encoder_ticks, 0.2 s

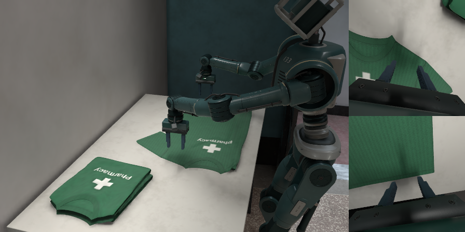R joints 44 44 -16 53 41 -96 -102, 507 -533 896, 0 -1 -100, 100 -6 0, 55. L joints 75 13 -94 59 -99 76 -47, 555 80 875, 0 0 -100, 100 -8 0, 55. Torso joints 463. Base. Camera 256 1462 1658, 20 -89 -41, -98 -21 -1
2547,2544,1869,2648,2518,954,892,55,2901,2201,979,2723,926,2915,1513,55,463,0,0,2048

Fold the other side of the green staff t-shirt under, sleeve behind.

2539,2538,1868,2634,2516,974,887,55,2891,2196,975,2710,922,2905,1508,55,463,0,0,2048
